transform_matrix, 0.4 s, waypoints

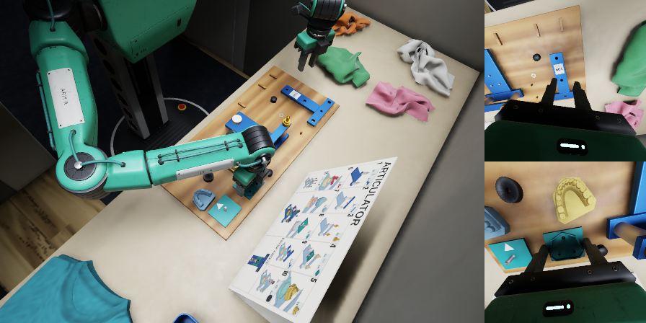R 629 -149 825, 0 -1 -100, 1 100 -1, 73. L 534 254 951, 0 1 -100, 35 94 1, 33. Base. Camera 805 -487 1612, -26 42 -87, 77 63 7
right matrix: -1.000 0.007 0.004 0.629 0.007 1.000 -0.007 -0.149 -0.004 -0.007 -1.000 0.825; gripper: 0.073
left matrix: -0.936 0.353 0.000 0.534 0.353 0.936 0.009 0.254 0.003 0.009 -1.000 0.951; gripper: 0.033
base: 0.000 0.000 0.000

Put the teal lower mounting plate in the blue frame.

right matrix: -1.000 -0.003 0.009 0.623 -0.003 1.000 -0.007 -0.141 -0.009 -0.007 -1.000 0.855; gripper: 0.063
left matrix: -0.936 0.353 0.000 0.534 0.353 0.935 0.010 0.253 0.003 0.009 -1.000 0.950
